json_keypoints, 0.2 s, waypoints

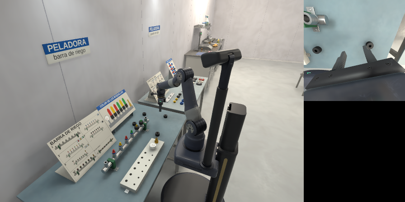R 433 -239 139, 1 0 -100, 32 -95 0, 54. Base. Camera -69 985 925, 38 -80 -47, -90 -43 -1
{"arm": {"points": [431.1, -239.8, 259.3, 420.6, -204.5, 139.3, 444.5, -274.4, 139.4]}, "base": [0.0, 0.0, 0.000]}

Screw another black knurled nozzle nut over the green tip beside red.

{"arm": {"points": [418.4, -286.8, 245.9, 394.6, -260.3, 125.5, 444.9, -314.4, 126.3]}}
